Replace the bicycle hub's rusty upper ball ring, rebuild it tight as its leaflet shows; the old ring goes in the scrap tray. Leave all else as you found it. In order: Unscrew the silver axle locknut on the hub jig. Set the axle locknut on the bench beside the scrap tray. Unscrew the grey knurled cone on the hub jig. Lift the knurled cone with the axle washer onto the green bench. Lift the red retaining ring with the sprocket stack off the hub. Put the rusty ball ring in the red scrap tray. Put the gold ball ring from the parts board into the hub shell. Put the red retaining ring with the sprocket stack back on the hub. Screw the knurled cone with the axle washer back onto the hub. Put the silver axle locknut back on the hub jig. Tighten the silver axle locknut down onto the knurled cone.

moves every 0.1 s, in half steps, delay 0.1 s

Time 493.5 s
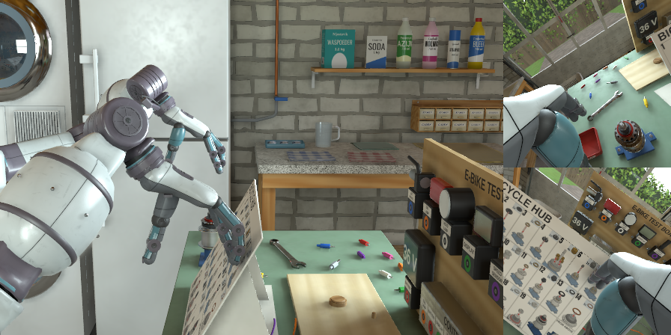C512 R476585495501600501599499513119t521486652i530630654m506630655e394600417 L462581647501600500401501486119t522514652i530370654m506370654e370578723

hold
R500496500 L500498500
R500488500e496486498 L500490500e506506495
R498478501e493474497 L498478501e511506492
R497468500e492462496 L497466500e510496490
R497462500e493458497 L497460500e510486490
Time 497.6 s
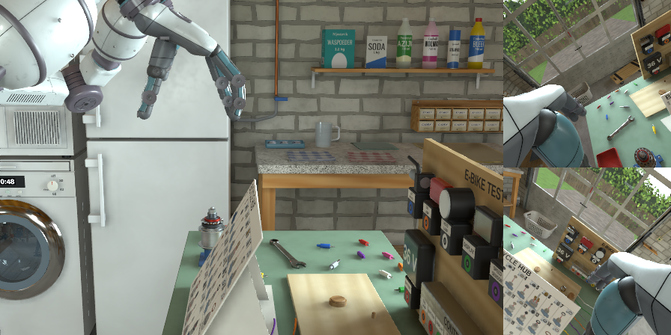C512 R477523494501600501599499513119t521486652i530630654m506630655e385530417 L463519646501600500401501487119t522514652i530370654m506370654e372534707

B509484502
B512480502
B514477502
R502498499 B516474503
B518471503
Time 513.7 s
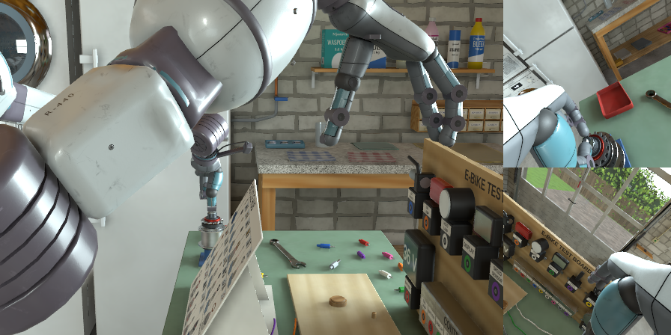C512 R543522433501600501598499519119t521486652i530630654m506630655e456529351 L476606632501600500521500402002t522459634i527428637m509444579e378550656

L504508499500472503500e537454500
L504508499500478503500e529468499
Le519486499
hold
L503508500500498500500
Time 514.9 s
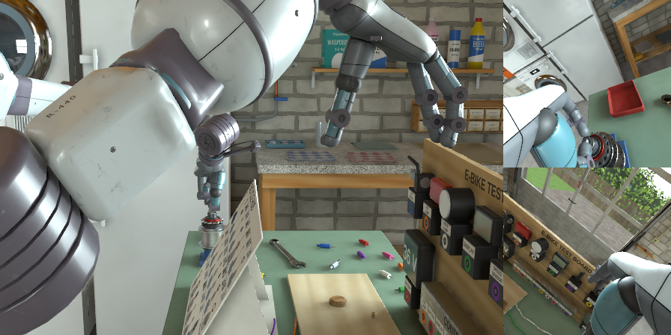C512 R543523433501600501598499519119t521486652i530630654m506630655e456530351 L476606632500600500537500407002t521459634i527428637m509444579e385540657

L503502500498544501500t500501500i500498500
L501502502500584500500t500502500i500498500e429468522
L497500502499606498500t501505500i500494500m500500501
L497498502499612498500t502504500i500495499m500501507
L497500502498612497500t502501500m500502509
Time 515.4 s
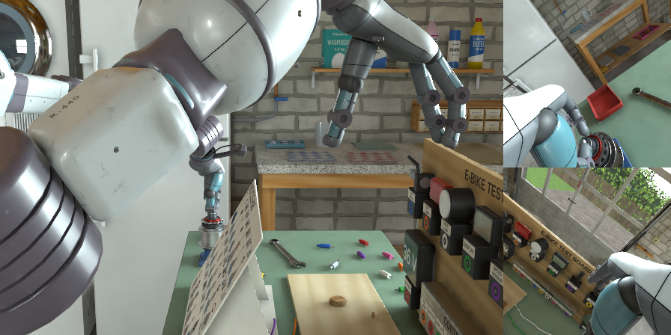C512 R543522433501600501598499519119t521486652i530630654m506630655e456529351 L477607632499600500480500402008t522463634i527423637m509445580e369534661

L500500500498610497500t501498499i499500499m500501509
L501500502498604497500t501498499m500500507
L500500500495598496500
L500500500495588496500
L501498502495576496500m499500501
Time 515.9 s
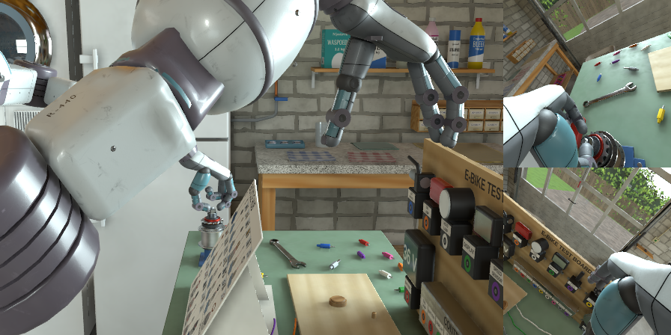C512 R543523433501600501598499519119t521486652i530630654m506630655e456530351 L477607632498600501414499450007t524462633i526422636m509446592e350526662

L501500502496568498500
L501500502496566498500
L501500502496564498500
L501500502496560498500
L503498500497560500500
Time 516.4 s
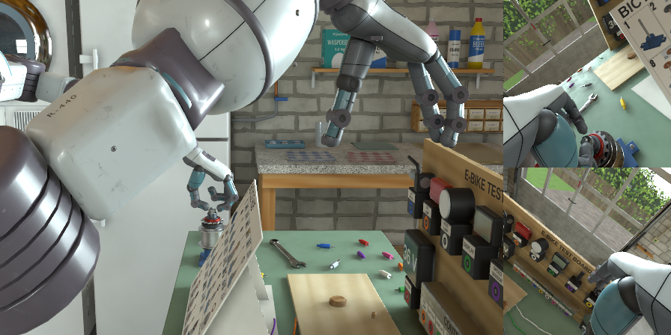C512 R543523433501600501598499519119t521486652i530630654m506630655e456529351 L477607632499600501400499510007t524462633i526422636m508446592e344523662

L503500500497562500500
L502500499497564500500
L502500499497564500500e538510502
L503498498497568500500
L504498499497580500500
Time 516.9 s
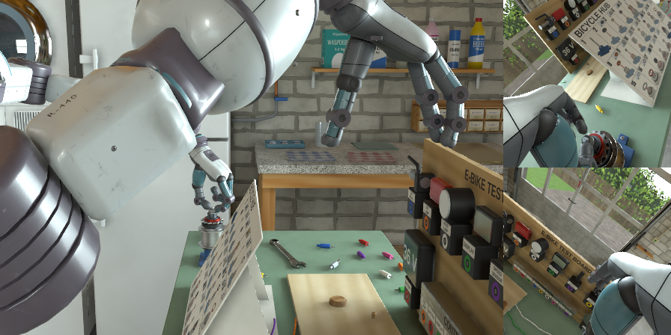C512 R543523433501600501598499519119t521486652i530630654m506630655e457530351 L477607632500600501423500564007t524462633i526422636m508446592e352526662

L503500498498590501500
L500500497498576501500
L502498499500550503500i500501500
L500500500500524503500t500496500i501505500
hold
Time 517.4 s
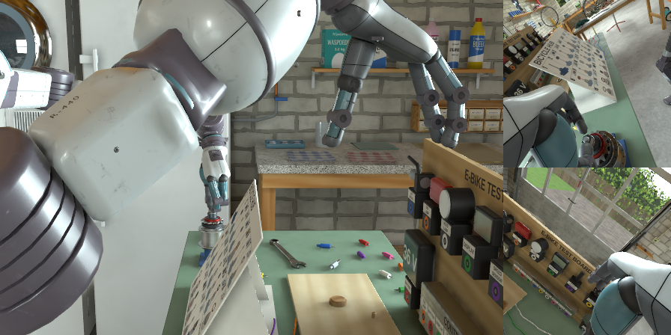C512 R544523433501600501598499519119t521486652i530630654m506630655e457530351 L477607632501600500470500595007t524462633i526422636m508446592e364531662

L499500498t500496500i501505500
Lt500497500i500505500
Lt500499499i500503498
Lt502489494i502512493m501500498
Lt503480488i504520487m501500496
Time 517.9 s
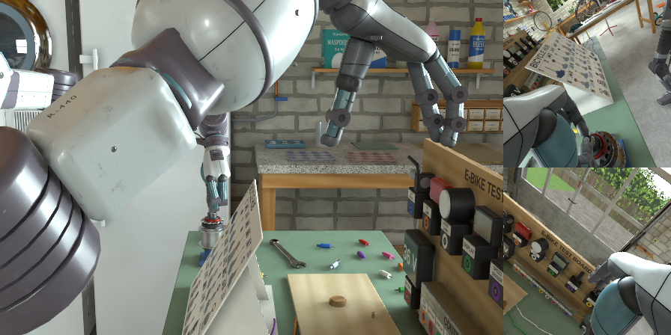C512 R543523433501600501598499519119t521486652i530630654m506630655e456530351 L477607632500600500474500597002t524459634i527427636m508446592e366531661

Lt504475486i505524484
L500500500500502500500m500500496
Lt503474485i504525483m500500496
Lm500500496
Lm500500496
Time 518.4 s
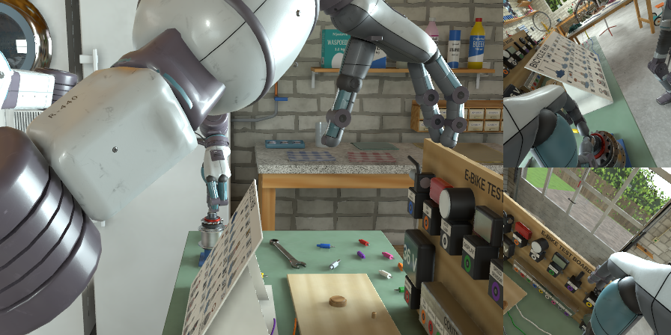C512 R543523433501600501598499519119t521486652i530630654m506630655e456530351 L478607632500600500474500597001t525458633i528427636m509446586e366532661

L498500501500496500500
L498502501500464500500m500500496
L498502501500424500500
L500504503500408500500
L500504503500416500500m500499498
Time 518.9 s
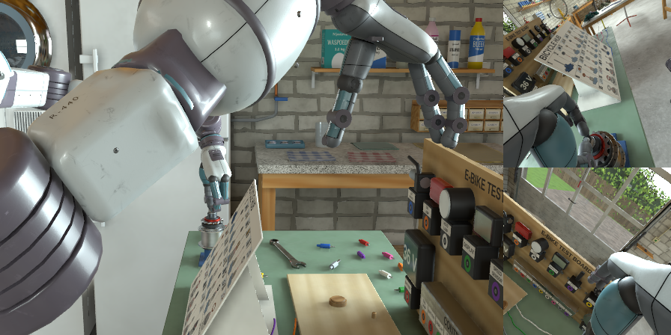C512 R544523433501600501598499520119t521486652i530630654m506630655e457530351 L477607632500600501451499587001t523458634i528427636m509446581e359530662

L498506501500424500500
L498506501499430498500
L498506501500434497500
L498508501502438499500
L500508500500440500500
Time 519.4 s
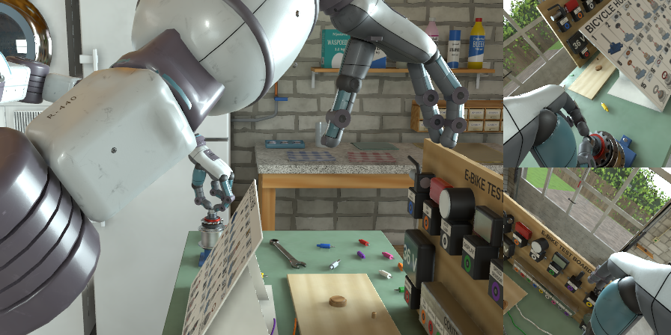C512 R543523432501600501598499519119t521486652i530630654m506630655e456530351 L477606633499600500408499539002t523458634i528427636m509445579e346524662

L499508498500440500500
L499508498500438500500
L499508498502436499500
L499508498502434499500
L500508497502426499500
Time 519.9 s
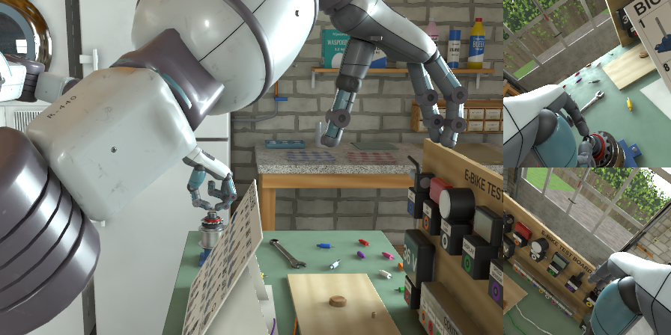C512 R543523433501600501598499519119t521486652i530630654m506630655e456530351 L477606633500600500402500481002t523458634i528427636m509445579e345524662

L500508497500418500500e548516502
L500508497501408502500
L502508499501394502500
L500508497504386502500
L503508498504384502500
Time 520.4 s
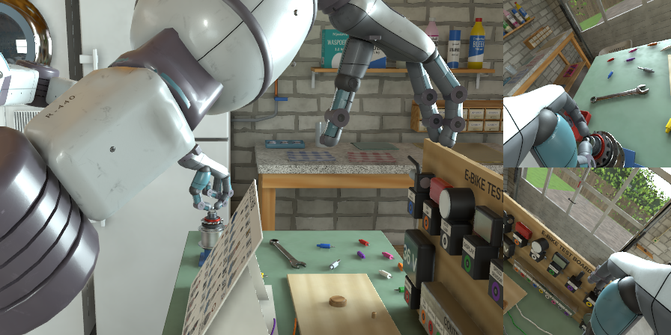C512 R543523432501600501598499519119t521486652i530630654m506630655e457530351 L476606633501600498444499417002t523458634i528427636m509445579e361530662

L503508498502382503500e627546477
L504508499502382503500e620542472
L506508498504400505500e597538474
L504508499504442505500e559528482
L506508501e529512492
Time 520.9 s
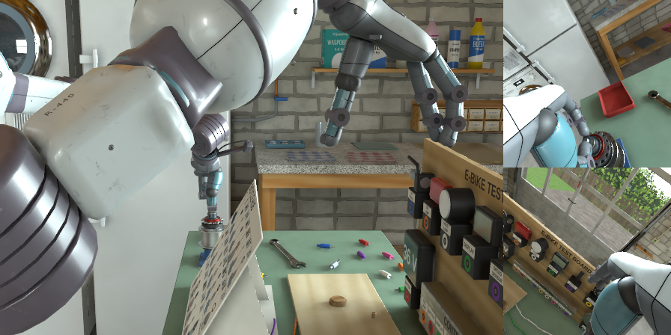C512 R543523432501600501598499519119t521486652i530630654m506630655e456529351 L475606632502600500529499404002t522458634i528427636m509445579e382538658

hold
L504508502500498503500
hold
hold
L506504501t503483492i502516491
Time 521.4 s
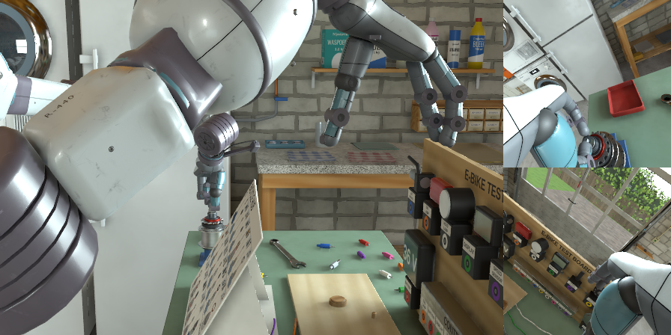C512 R543522432501600501598499519119t521486652i530630654m506630655e456530351 L475606632500600500537500407002t522458634i528427636m509445579e385539657

L505502504t500497499i500503499
L504502502t501501500i501500500
L504502502500506500500t501501500i501499500
L503502500500544500500t501501500i500498500
L498502501500584500500t500502500i500498500
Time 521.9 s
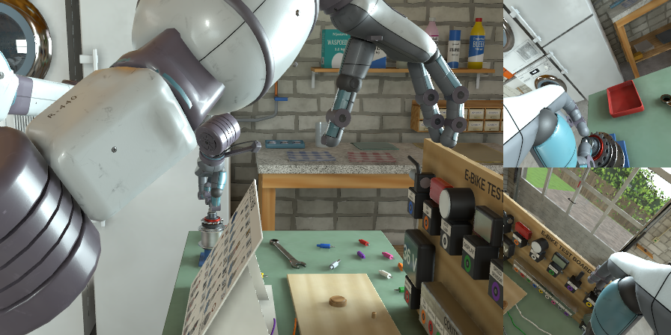C512 R543523433501600501598499519119t521486652i530630654m506630655e456530351 L476606632500600500536500407002t522459634i527427636m509445579e385539657

L496500501499606498500t500505500i500496500
L496498501499610498500i500496500
L498500501498612497500m500500502
L501500502496612498500t501499500m500501507
L501500502496606498500i499500499m500500507
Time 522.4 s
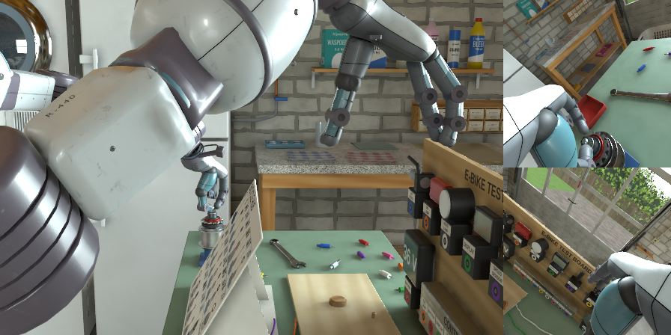C512 R543522433501600501598499519119t521486652i530630654m506630655e456530351 L476607632499600501452500412010t522464634i527422636m509445579e363532662

L500498500496598495500t501498500m500500508
L500500500496586495500m500500507
L500498500495576496500t501499500m499500506
L501500502496568498500
L501500502496566498500
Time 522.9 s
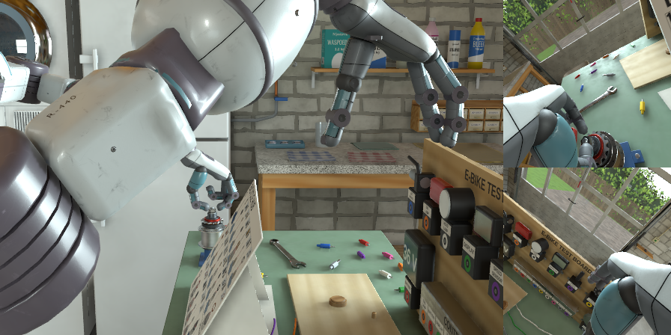C512 R543523433501600501598499519119t521486652i530630654m506630655e456530351 L477606632499600501402499481007t524462634i526422635m508446592e344524662

L501500502496564498500m500500501
L503500500496560498500
L503500500497560500500
L502500499497562500500
L502500499497564500500e531506502
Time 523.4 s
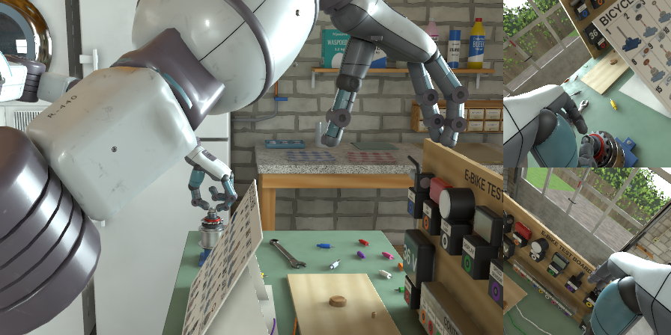C512 R543523433501600501598499519119t521486652i530630654m506630655e456530351 L477607632500600501407499536007t524461634i526422635m508446593e346525662

L502498499497564500500
L503496498497568500500
L500502497498580501500
L503500498498588501500
L503500498500574503500
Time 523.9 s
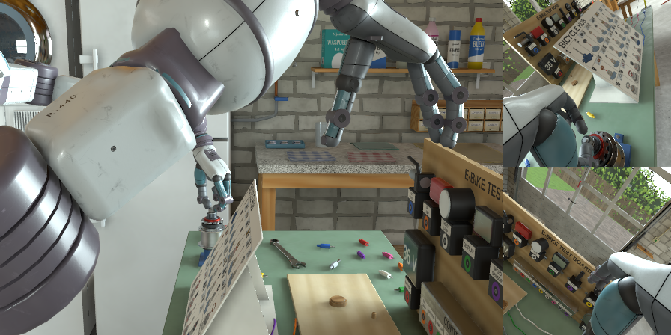C512 R543523433501600501598499519119t521486652i530630654m506630655e456529351 L477607632501600501446500584007t524461634i526422635m508446593e359529662

L503500498500550503500t500499500i500501500
L500500497500526503500t500496500i500505500
Lt500495500
Li501505500
Lt501501499i501505500
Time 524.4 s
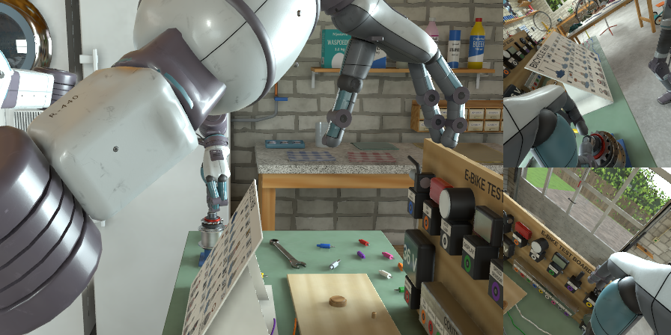C512 R543523433501600501598499519119t521486652i530630654m506630655e456529351 L477606632501600500474500597002t524459634i527426636m508446593e366531661

L500500500t501498498i501502499
Lt502488493i502511493m500500497
Lt503478488i504519487m500501496
Lt504474485i505523484m500500496
Lm500500496
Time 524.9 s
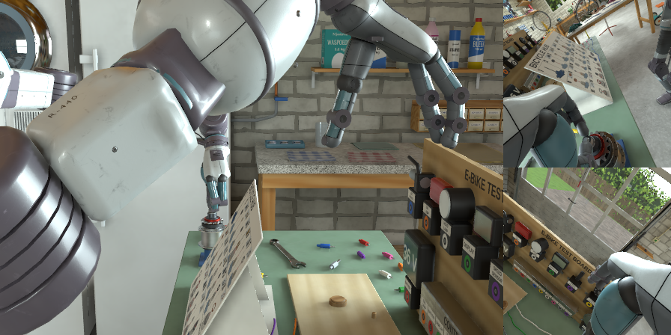C512 R543523433501600501598499519119t521486652i530630654m506630655e456530351 L477607632500600500474500597002t524459633i527427636m508446590e366531661

Lt504473485i505525484m500500496
Lm500500496
Li505525483m500500496
L500502500500498500500
L500502500500466500500m501500496
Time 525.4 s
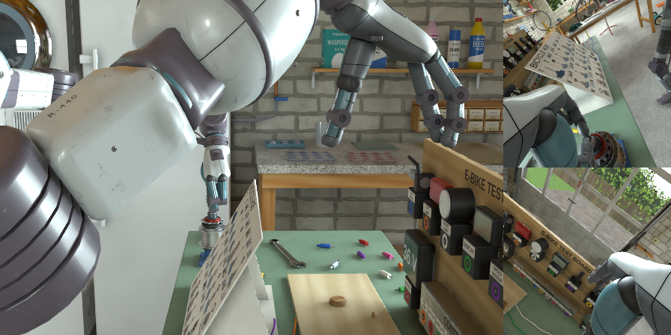C512 R543523433501600501598499519119t521486652i530630654m506630655e456529351 L477606632500600500474500596001t524458634i528427636m508446583e366531661

L498504501500424500500
L500504503500408500500
L500504503500416500500m500499498
L498506501500424500500
L498506501499430498500
